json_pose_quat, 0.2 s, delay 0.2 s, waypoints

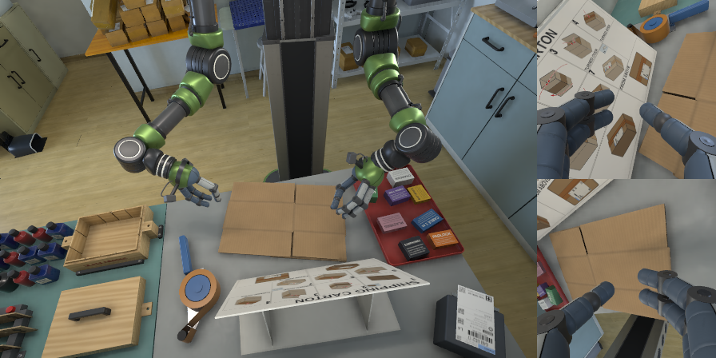R 469 -242 973, 6 45 -89, -10 -88 -45, 24, tips 0 -21 146, 12 20 146, -12 20 146. L 503 117 994, 62 -61 -50, -78 -37 -51, 26, tips 0 22 146, 12 -21 147, -12 -21 147. Base. Camera 877 29 1611, -60 -14 -79, -9 99 -11
{"right": {"position": [0.469, -0.242, 0.973], "rotation": [0.233, -0.971, 0.057, -0.017], "gripper": 0.024, "thumb": [0.000, -0.021, 0.146], "index": [0.012, 0.020, 0.146], "middle": [-0.012, 0.020, 0.146]}, "left": {"position": [0.503, 0.117, 0.994], "rotation": [0.038, 0.660, -0.560, 0.500], "gripper": 0.026, "thumb": [0.000, 0.022, 0.146], "index": [0.012, -0.021, 0.147], "middle": [-0.012, -0.021, 0.147]}, "base": [0.000, 0.000, 0.000]}

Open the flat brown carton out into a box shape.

{"right": {"position": [0.472, -0.242, 0.936], "rotation": [0.228, -0.972, 0.053, -0.017], "index": [0.012, 0.020, 0.147], "middle": [-0.012, 0.020, 0.147]}, "left": {"position": [0.506, 0.117, 0.956], "rotation": [0.038, 0.660, -0.563, 0.497]}, "base": [0.001, 0.000, 0.000]}
